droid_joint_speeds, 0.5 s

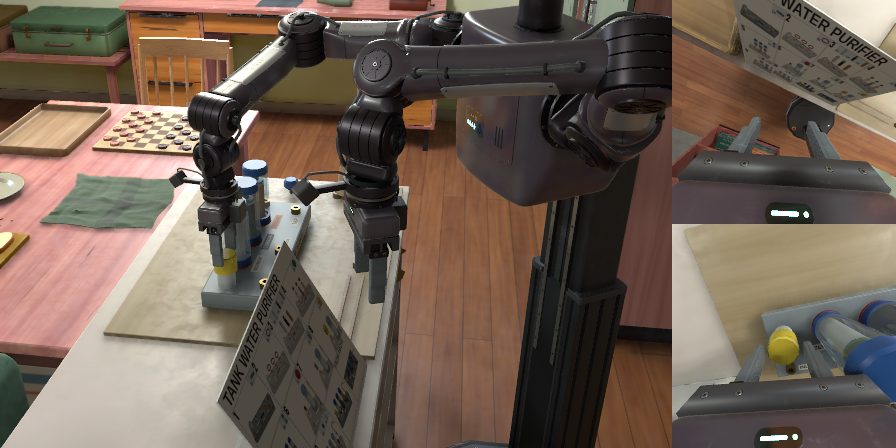R joints 90 39 -104 79 -76 2 167, 551 -240 123, 0 0 -100, -60 -80 0, 55. L joints 143 43 -133 107 -77 33 -47, 468 255 338, 0 0 -100, -17 -99 0, 66. Torso joints 841. Base. Camera 844 1073 922, -33 -81 -49, -93 37 0

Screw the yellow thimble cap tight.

[0.11, -0.01, -0.15, 0.04, 0.06, 0.09, -0.38, 0.50, 0.01, -0.01, 0.00, -0.01, -0.02, 0.02, -0.01, 0.40, -0.009, 0.000, 0.000, 0.000]
